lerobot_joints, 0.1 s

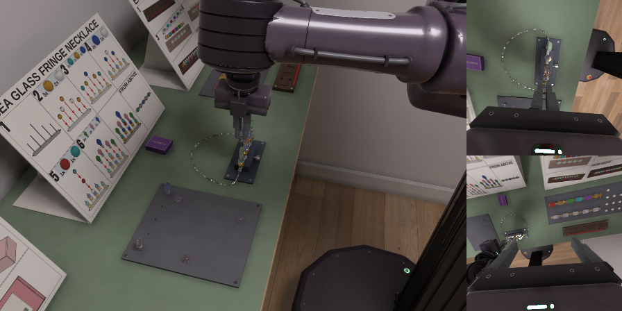R joints 136 22 -129 85 -76 43 144, 539 -166 360, 0 0 -100, 0 -100 0, 110. L joints 96 22 -112 101 -70 2 83, 439 65 109, 0 0 -100, -100 -9 0, 6. Torso joints 775. Camera 206 757 724, 25 -68 -68, -94 -35 1
{"right_j1.pos": 135.7, "right_j2.pos": 21.5, "right_j3.pos": -129.5, "right_j4.pos": 84.8, "right_j5.pos": -75.6, "right_j6.pos": 43.0, "right_j7.pos": 143.9, "right_grip.pos": 100, "left_j1.pos": 96.2, "left_j2.pos": 22.3, "left_j3.pos": -111.8, "left_j4.pos": 101.1, "left_j5.pos": -70.0, "left_j6.pos": 1.8, "left_j7.pos": 83.2, "left_grip.pos": 5, "t1.pos": 774.7}

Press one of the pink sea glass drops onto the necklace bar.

{"right_j1.pos": 135.5, "right_j2.pos": 21.7, "right_j3.pos": -129.4, "right_j4.pos": 85.0, "right_j5.pos": -75.4, "right_j6.pos": 42.7, "right_j7.pos": 144.1, "right_grip.pos": 100, "left_j1.pos": 96.0, "left_j2.pos": 21.1, "left_j3.pos": -112.7, "left_j4.pos": 101.0, "left_j5.pos": -68.7, "left_j6.pos": 1.5, "left_j7.pos": 84.2, "left_grip.pos": 0, "t1.pos": 777.0}
